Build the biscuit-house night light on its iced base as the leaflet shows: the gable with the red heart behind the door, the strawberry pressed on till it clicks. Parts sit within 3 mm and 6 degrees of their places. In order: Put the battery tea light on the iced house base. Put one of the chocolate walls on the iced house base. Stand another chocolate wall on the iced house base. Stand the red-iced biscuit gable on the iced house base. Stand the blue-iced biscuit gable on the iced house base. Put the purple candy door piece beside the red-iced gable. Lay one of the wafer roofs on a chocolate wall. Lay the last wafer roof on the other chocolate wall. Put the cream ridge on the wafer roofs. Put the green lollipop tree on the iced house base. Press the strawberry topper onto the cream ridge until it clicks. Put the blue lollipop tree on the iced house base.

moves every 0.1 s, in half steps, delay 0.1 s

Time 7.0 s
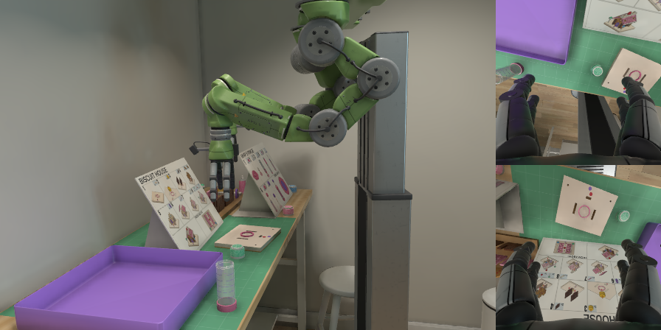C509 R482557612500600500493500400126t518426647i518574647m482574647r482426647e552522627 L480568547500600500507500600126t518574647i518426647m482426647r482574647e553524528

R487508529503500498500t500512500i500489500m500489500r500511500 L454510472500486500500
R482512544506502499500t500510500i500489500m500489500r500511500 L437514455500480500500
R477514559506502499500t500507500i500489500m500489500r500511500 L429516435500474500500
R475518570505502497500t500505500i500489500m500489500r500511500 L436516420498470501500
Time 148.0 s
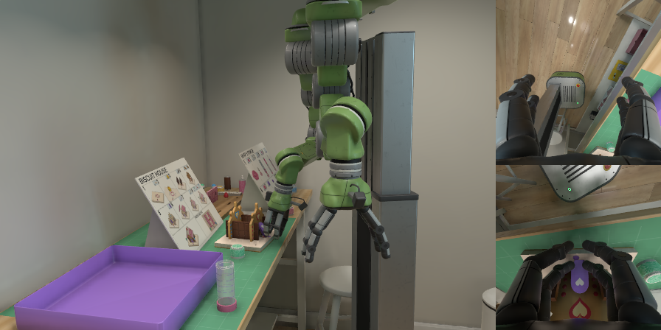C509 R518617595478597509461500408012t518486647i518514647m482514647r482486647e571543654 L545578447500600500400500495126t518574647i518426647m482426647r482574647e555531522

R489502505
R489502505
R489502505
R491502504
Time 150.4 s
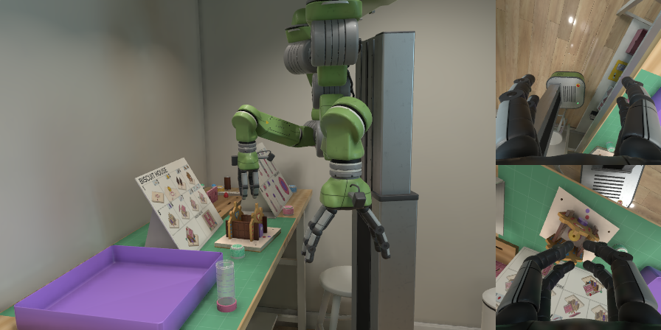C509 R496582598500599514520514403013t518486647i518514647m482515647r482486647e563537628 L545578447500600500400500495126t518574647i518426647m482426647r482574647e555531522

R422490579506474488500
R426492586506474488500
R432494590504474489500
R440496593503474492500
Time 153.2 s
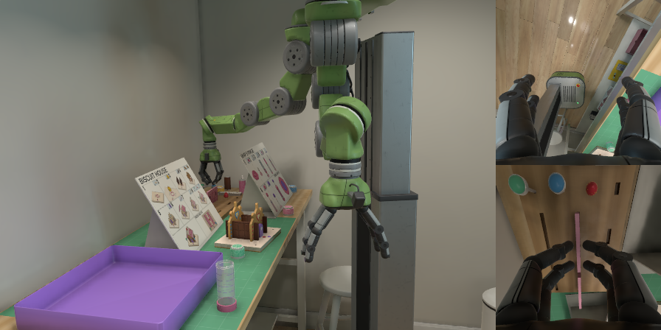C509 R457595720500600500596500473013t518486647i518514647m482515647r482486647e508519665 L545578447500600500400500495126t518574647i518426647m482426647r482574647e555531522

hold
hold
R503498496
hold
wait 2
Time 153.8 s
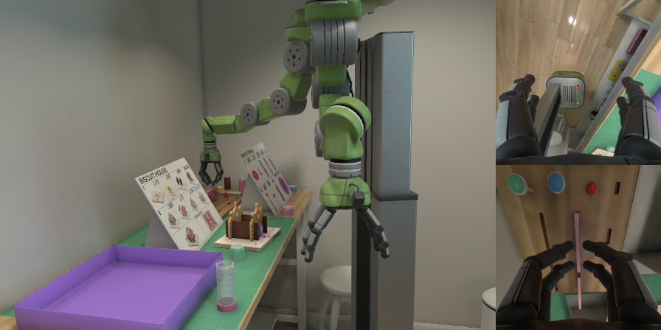C509 R457596720500600500596500473013t518486647i518514647m482515647r482486647e509519665 L545578447500600500400500495126t518574647i518426647m482426647r482574647e555531522

R500508500500498500500t500494500i500505500m500505500r500495500
R500522500r500494500
R502534499i500505500
R502542499
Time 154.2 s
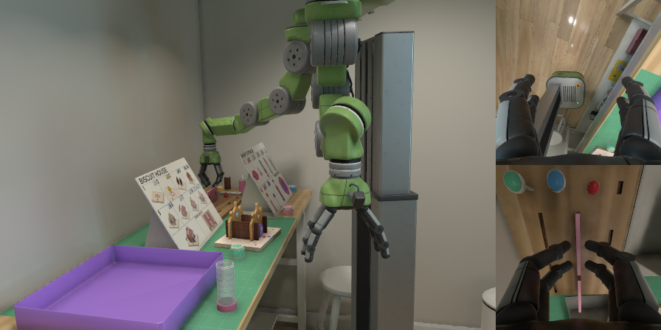C509 R456599720500600500597500474022t518481647i518518647m482519647r482481647e508519665 L545578447500600500400500495126t518574647i518426647m482426647r482574647e555530522

R502536499
R502524499
R502510499
R503502496
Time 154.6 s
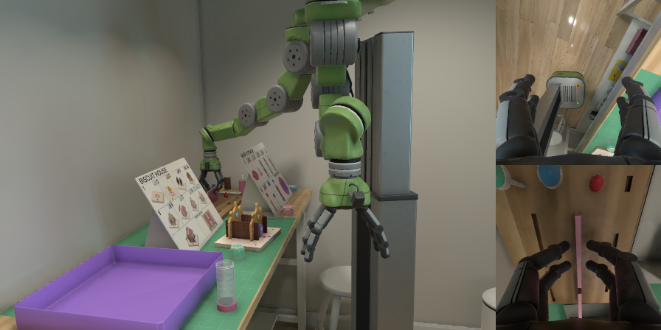C509 R456606720500600500597500474024t518480647i518520647m482520647r482480647e507520667 L545578447500600500400500495126t518574647i518426647m482426647r482574647e555530522

hold
hold
Rt500503500i500497500m500497500r500503500
Rt500505500i500494500m500494500r500505500
Rt500505500r500505500
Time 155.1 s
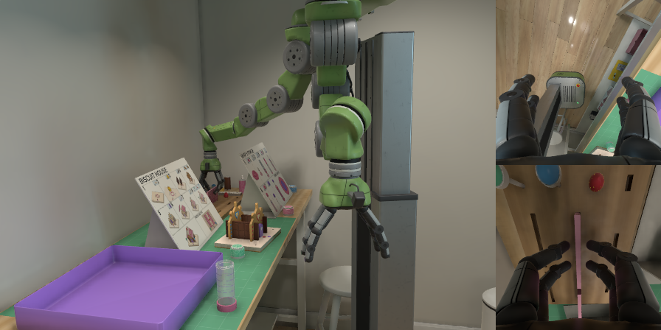C509 R456606720500600500597500474023t518481647i518520647m482519647r482480647e507520667 L545578447500600500400500495126t518574647i518426647m482426647r482574647e555531522

R502498499t500505500i500494500m500494500r500505500
Rt500505500i500494500m500494500r500505500
Rt500505500i500494500m500494500r500505500
Rt500505500i500494500m500494500r500505500
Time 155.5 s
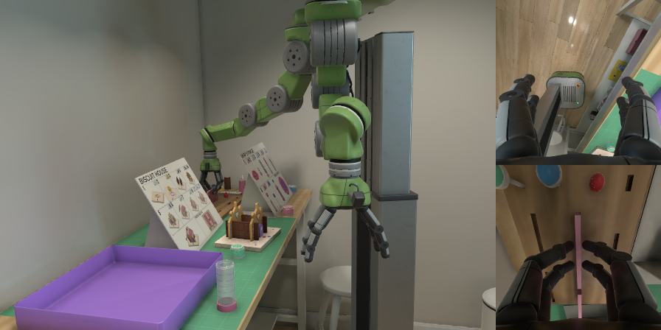C509 R456606720500600500597500474009t518488647i518513647m482512647r482486647e507520667 L545578447500600500400500495126t518574647i518426647m482426647r482574647e555531522

Rt500501500i500494500m500494500r500505500
Rt500502499i500497498m500497498r500502499
Rt500508496i500488494m500488494r500511495
Rt500515492i500481489m500480489r500520489
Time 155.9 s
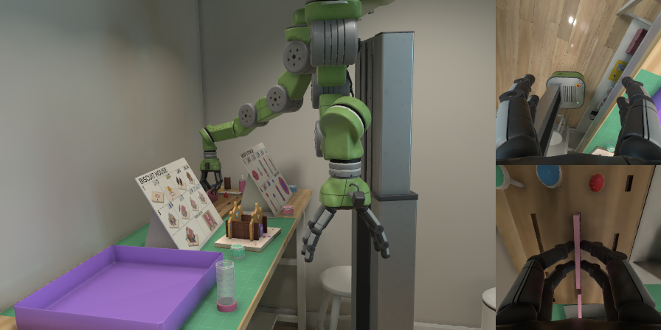C509 R456606720500600500597500474004t518489647i518509647m482509647r482489647e507520667 L545578447500600500400500495126t518574647i518426647m482426647r482574647e555530522

Rt500518490i500476486m500475486r500525486
R502496499t500517492i500476487r500524487
R502486499m500476487
R502472499
R501452497500496500500
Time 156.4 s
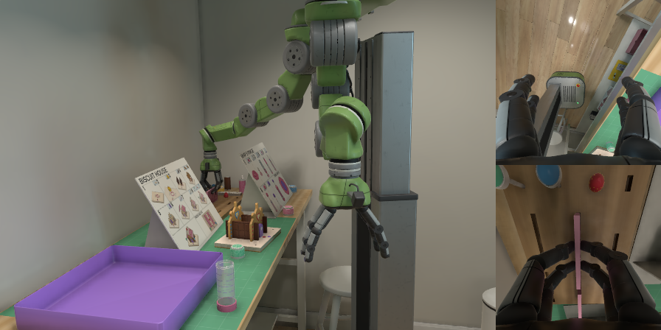C509 R456606720500600500597500474001t518491646i518508646m482508646r482491646e507520667 L545578447500600500400500495126t518574647i518426647m482426647r482574647e555531522

R501434497500490500500e506480493 Le500502500
R503416496500482500500
R503404496500476500500
R504400489499472498500
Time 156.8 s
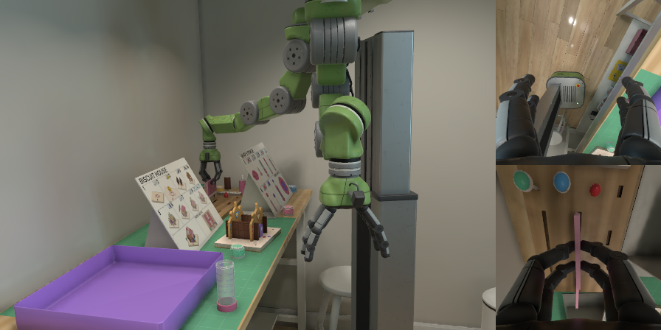C509 R456593720500600500598500481001t518491646i518508646m482508646r482491646e509517665 L545577447500600500400500495126t518574647i518426647m482426647r482574647e555531522

R504398480499470498500
R507406463499468498500
R510420447499466498500
R515446424497468499500
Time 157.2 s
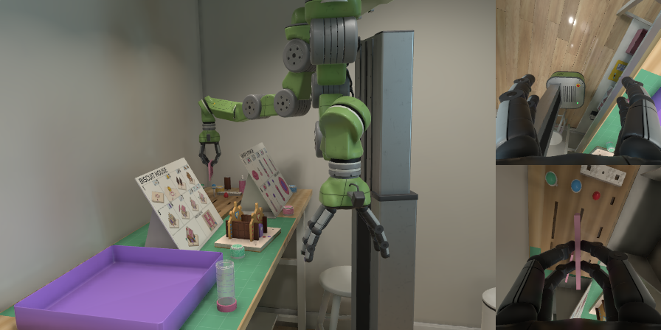C509 R457572716500600501600500502001t518491646i518508646m482508646r482491646e511511660 L545578447500600500400500495126t518574647i518426647m482426647r482574647e555531522

R516470408497468499500
R519498400499470498500
R518520403499470498500
R516540422496472497500
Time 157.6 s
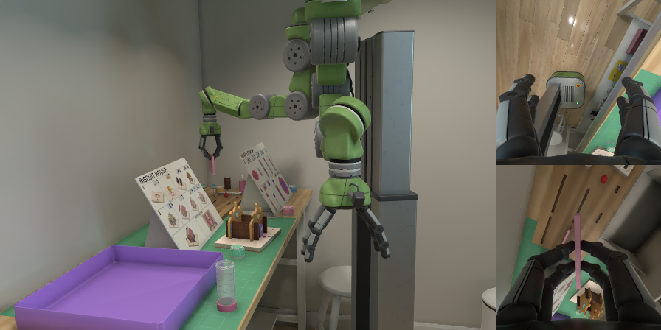C509 R460565699499600501597501525001t518491646i518508646m482508646r482491646e518513648 L545578447500600500400500495126t518574647i518426647m482426647r482574647e555531522

R510548442496476497500
R507544468499482498500
R505532487500490500500
R503516496498496501500
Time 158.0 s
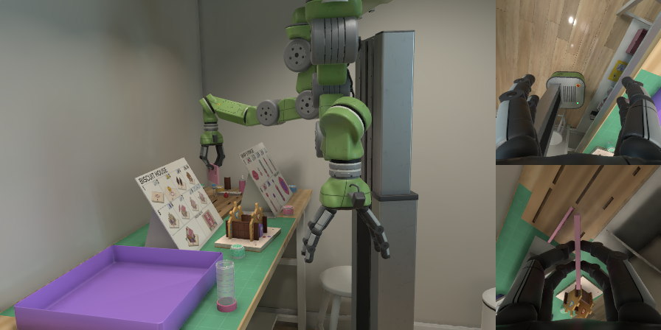C509 R462574686500600501591499542001t518491646i518508646m482508646r482491646e524518640 L545578447500600500400500495126t518574647i518426647m482426647r482574647e555531522

R502504499
hold
hold
hold
hold
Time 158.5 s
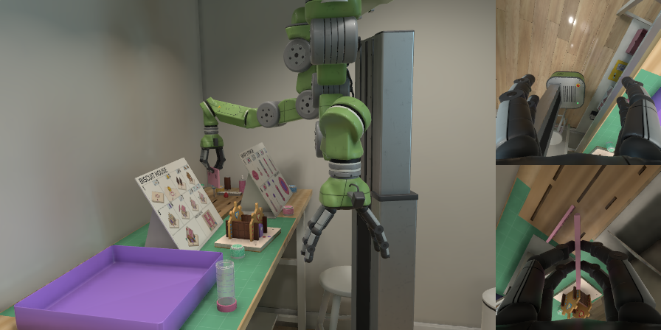C509 R462576685500600500590500543001t518491646i518508646m482508646r482491646e524519640 L545578447500600500400500495126t518574647i518426647m482426647r482574647e555531522

B499504500
B496515500
B492529501
B488541501
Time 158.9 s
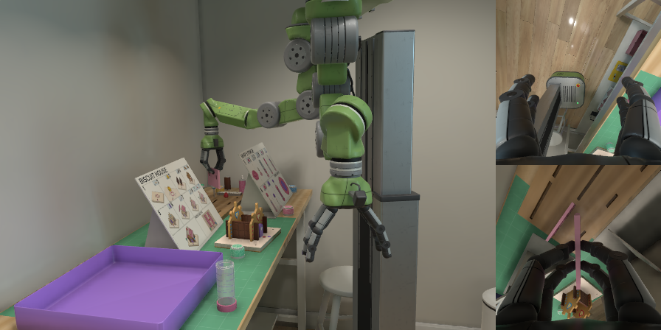C509 R463577683500600499590500543001t518491646i518508646m482508646r482491646e525519638 L546577445500600499400500495126t518574647i518426647m482426647r482574647e556531519

B486549501
B485552501
B486550501
B489542501
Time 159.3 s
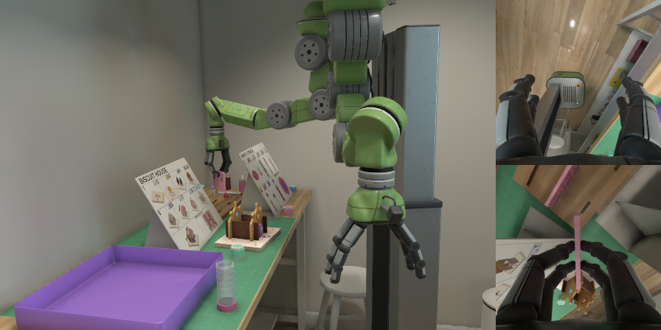C509 R470575659500600500590500544001t518491646i518508646m482508646r482491646e531519618 L554578421500600501400500495126t518574647i518426647m482426647r482574647e562531499

B492529501
B496513500
hold
hold
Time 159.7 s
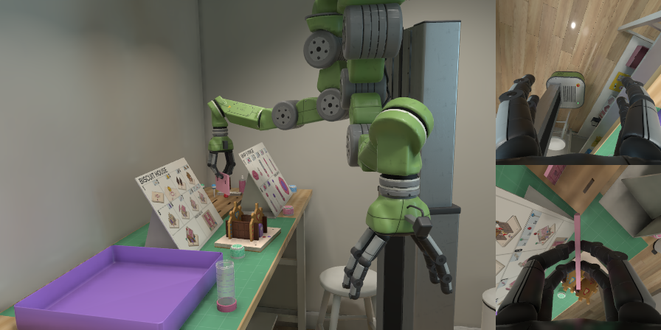C509 R473575649500600500590500544001t518491646i518508646m482508646r482491646e535519605 L557578411500600501400500495126t518574647i518426647m482426647r482574647e567531487

hold
hold
hold
hold
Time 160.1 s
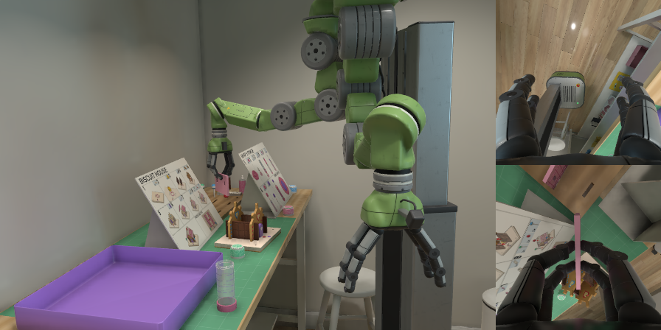C509 R473576652500600499590500544001t518491646i518508646m482508646r482491646e535519606 L556577414500600500400500495126t518574647i518426647m482426647r482574647e566531487

hold
hold
hold
R505502497504498498500
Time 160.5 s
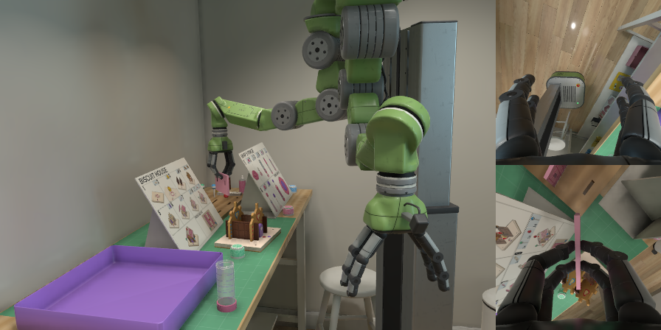C509 R473576650500600500590500544001t518491646i518508646m482508646r482491646e535519605 L557578412500600500400500495126t518574647i518426647m482426647r482574647e566531487

R509500487507494497500
R517500470514488493500
R524502458522482490500
R529504449524478486500
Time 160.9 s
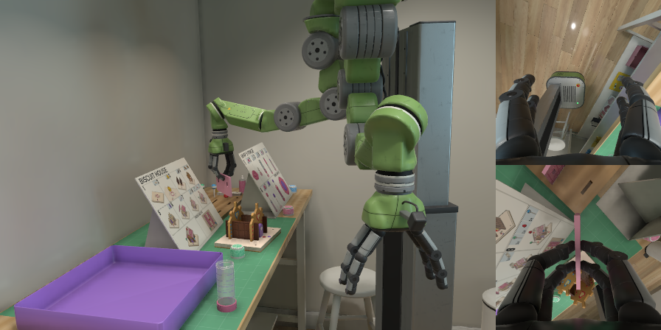C509 R475577647504600508587493549001t518491646i518508646m482508646r482491646e537519602 L557578413500600500400500495126t518574647i518426647m482426647r482574647e566531487

R531506448525478484500e535516457
R531508448525478484500e535518462
R530510451525478482500
R530508451526478479500
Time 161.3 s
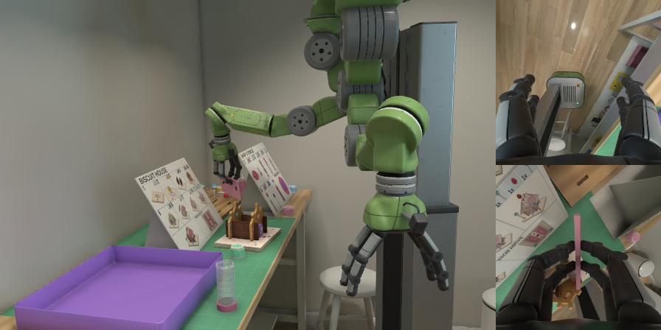C509 R482578636511595528576473559001t518491646i518508646m482508646r482491646e545523592 L557578412500600500400500495126t518574647i518426647m482426647r482574647e566531487

R532510450525480477500
R531510448525480477500
R529510449522480476500
R530512451522480476500
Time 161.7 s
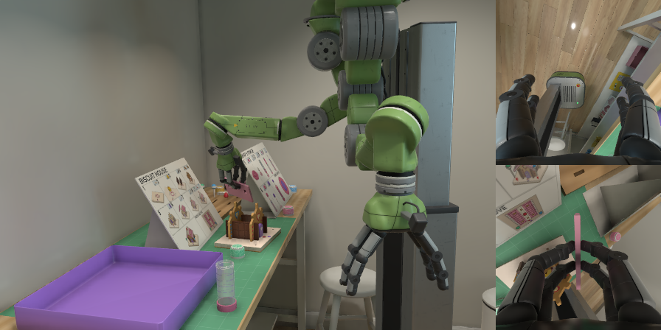C509 R488580626520586548560451563001t518491646i518508646m482508646r482491646e551523587 L557578413500600500400500495126t518574647i518426647m482426647r482574647e566531487

R503500501500500500500
hold
hold
hold
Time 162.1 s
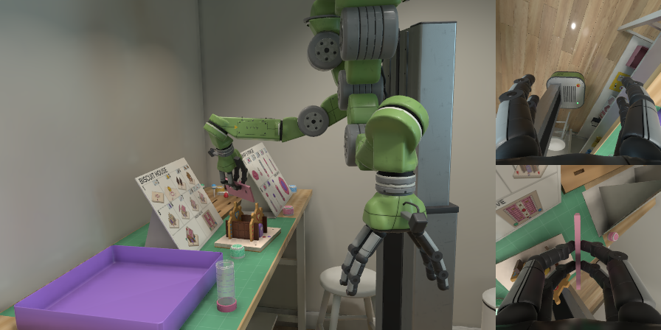C509 R488580626520585548560450563001t518491646i518508646m482508646r482491646e552523587 L557578413500600500400500495126t518574647i518426647m482426647r482574647e566531487

hold
R494498496504498498500
R484500490506496495500
R484502479508490489500
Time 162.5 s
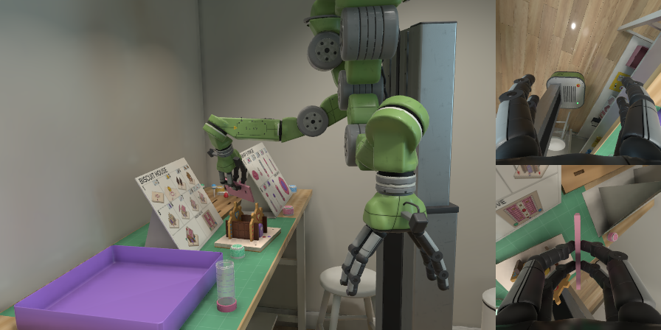C509 R487580625521584550559449563001t518491646i518508646m482508646r482491646e551523587 L557578412500600500400500495126t518574647i518426647m482426647r482574647e566531487

R491506471513486485500
R509510463517486481500e492510488
R529512458520486477500e500510487
R540510457520484477500e507506488
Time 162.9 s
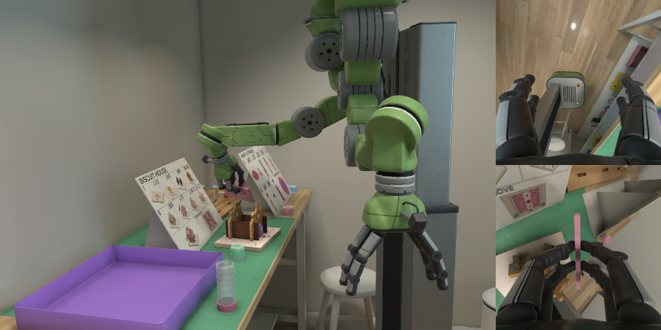C509 R487581619525576560546436561001t518491646i518508646m482508646r482491646e547523585 L557578413500600500400500495126t518574647i518426647m482426647r482574647e566531487

R545510464519484475500e508506489
R545508472518488476500t500517491i500477488
R540508481515492480500
R527514492509494487500
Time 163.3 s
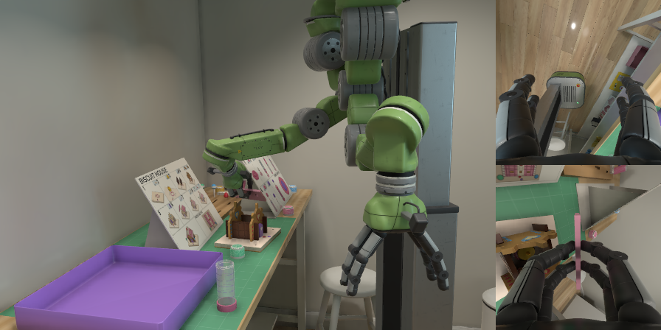C509 R496583612530561573527421555001t518491646i518508646m482508646r482491646e549524583 L557578412500600500400500495126t518574647i518426647m482426647r482574647e566531487

R516518497506498493500
R506512499
hold
hold
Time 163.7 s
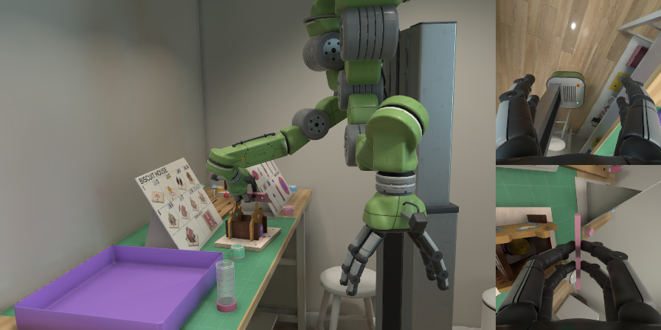C509 R498585611532557576522418552001t518491646i518508646m482508646r482491646e549525582 L557578412500600500400500495126t518574647i518426647m482426647r482574647e566531487

hold
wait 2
R502500504
hold
hold
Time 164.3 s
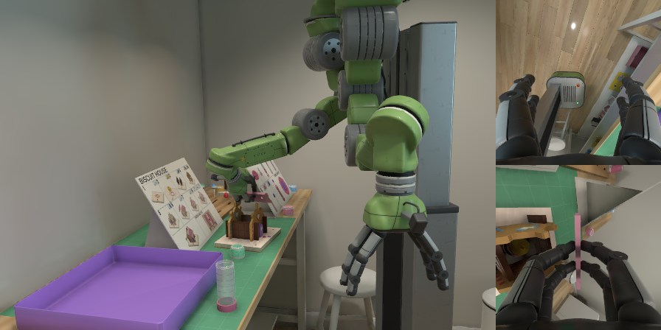C509 R498585611532557576522418553001t518491646i518508646m482508646r482491646e549525582 L557578412500600500400500495126t518574647i518426647m482426647r482574647e566531487

hold
R502508499
R501520497499498498500
R500528496501498497500
R498530496
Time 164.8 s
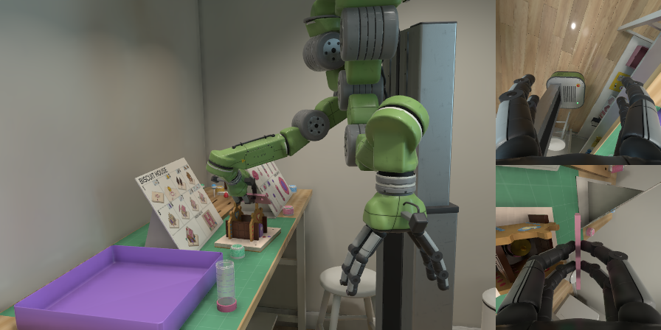C509 R499588611532557576522418553001t518491646i518508646m482508646r482491646e549526582 L557578412500600500400500495126t518574647i518426647m482426647r482574647e566531487

R498530496501500497500
R499528494
R498522492
R498516492
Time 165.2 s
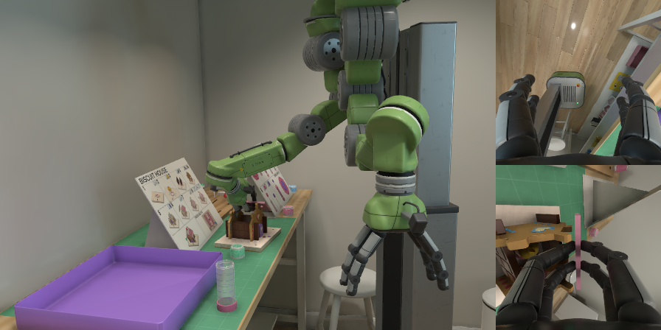C509 R498594610533556576520417552001t518491646i518508646m482508646r482491646e546529581 L557578412500600500400500495126t518574647i518426647m482426647r482574647e566531487

R498512492
R499510494
hold
R500502500
